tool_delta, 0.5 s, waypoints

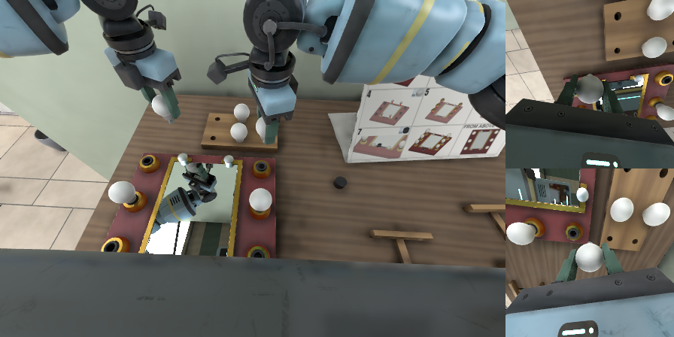R 29 305 286, 0 100 0, -28 0 96, 43. L -192 288 333, 0 100 0, 90 0 -43, 42. Base. Camera 1234, 0 85 52, 100 0 0

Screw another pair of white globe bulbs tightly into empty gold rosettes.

R518463515500500402490 L411474529500499401490 B500500500
